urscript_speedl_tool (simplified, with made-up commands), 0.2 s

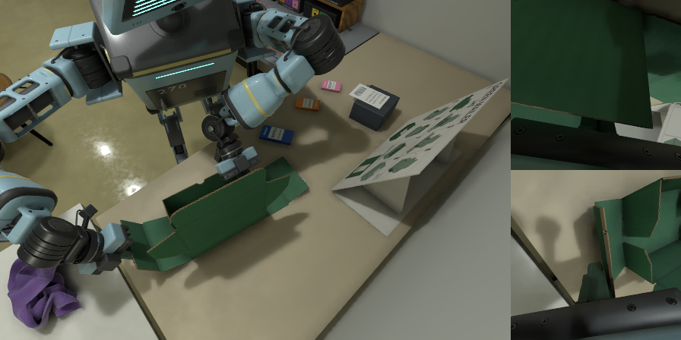R -301 656 203, 42 89 17, 74 -44 51, 0. L -24 658 363, 43 62 -65, 83 1 55, 2. Base. Camera 714, -3 83 56, 100 3 0

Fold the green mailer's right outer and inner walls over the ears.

right: speedl(in_tool([-0.011, 0.154, -0.048, 0.19, 0.00, -0.01]), a=5)
right: rq_move(254)
left: speedl(in_tool([0.000, 0.000, 0.000, 0.00, 0.00, 0.00]), a=5)
left: rq_move(255)
set_base([0.000, 0.000, 0.00])
